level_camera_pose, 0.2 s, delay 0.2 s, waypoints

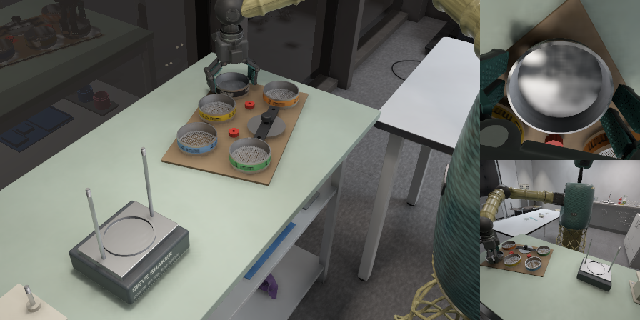R -18 828 1353, 1 100 0, 94 -1 33, 112. Base. Camera 860, 0 64 77, 100 -1 0
R496707588501600500594499533112 B500500500

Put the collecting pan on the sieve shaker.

R495707588501600500594499534095
